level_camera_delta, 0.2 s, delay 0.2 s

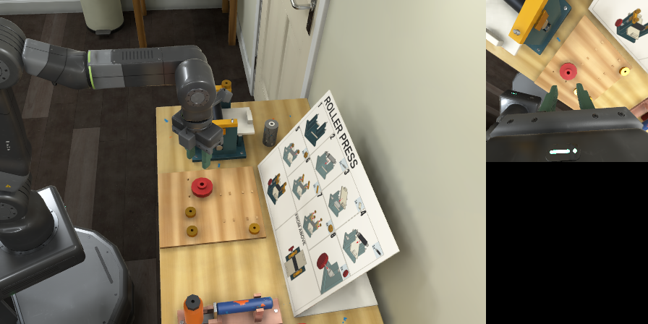R -65 800 661, 0 100 0, 80 0 -60, 37. Base. Camera 937, 4 77 63, 100 -5 0

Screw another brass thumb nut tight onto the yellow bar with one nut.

R486540438500433500500 B500500500
